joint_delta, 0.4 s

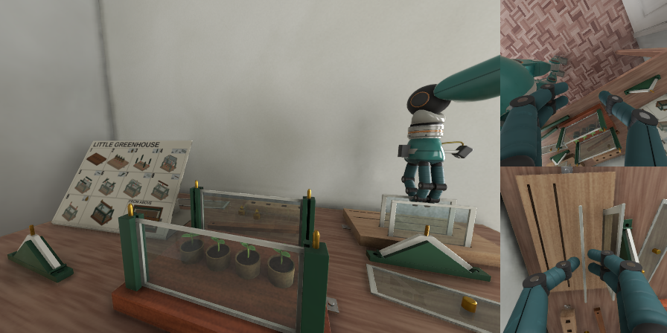R joints 81 96 -86 79 108 -79 -143, 410 -571 111, -4 3 -100, -78 63 5, 11, tips 0 -14 145, 12 14 147, -12 14 147. L joints 115 89 -73 123 -57 100 77, 315 255 312, 0 0 -100, 97 26 0, 45, tips 0 32 146, 12 -31 147, -12 -31 147. Torso joints 482. Base. Head -22 8. Camera 194 -35 248, 92 -37 -14, -37 -93 0

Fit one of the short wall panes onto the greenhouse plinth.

R500500500500500500500489t500507501i500493500m500493500 L500500500500500500500501t500500500i500499500m500500500
